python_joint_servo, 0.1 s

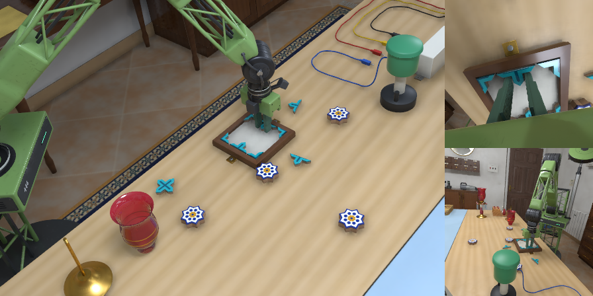R joints -7 45 102 0 33 -40, 866 99 15, 0 0 -100, 74 -68 0, 24. Torso joints 547. Base. Camera 896 -1097 1098, -10 72 -69, 99 1 -13
arm.servo_j([-0.122, 0.792, 1.779, 0.003, 0.569, -0.707])
arm.gripper.move(0.024)
torso.move(0.547)
base.move(0.000, 0.000, 0.000)

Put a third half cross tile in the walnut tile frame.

arm.servo_j([-0.112, 0.774, 1.763, 0.004, 0.603, -0.726])
arm.gripper.move(0.031)
